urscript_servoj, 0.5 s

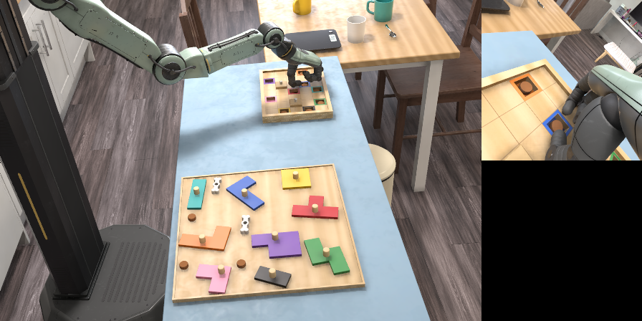R joints -28 35 62 -1 -59 1, 723 358 821, 2 1 -100, 89 45 2, 15, tips 22 32 129, 23 80 130, 8 52 89, -13 48 79. Torso joints 640. Base. Camera 747 -1364 1848, -13 78 -61, 99 9 -9
servoj([-0.4850, 0.6115, 1.0836, -0.0144, -1.0279, 0.0259])
rq_move(222)
set_thumb([0.022, 0.032, 0.129])
set_index([0.023, 0.080, 0.130])
set_middle([0.008, 0.052, 0.089])
set_ring([-0.013, 0.048, 0.079])
set_torso([0.640])
set_base([0.000, 0.000, 0.0000])

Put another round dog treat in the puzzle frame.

servoj([-0.4714, 0.5819, 1.2329, -0.0102, -1.1474, 0.0188])
rq_move(223)
set_thumb([0.022, 0.033, 0.129])
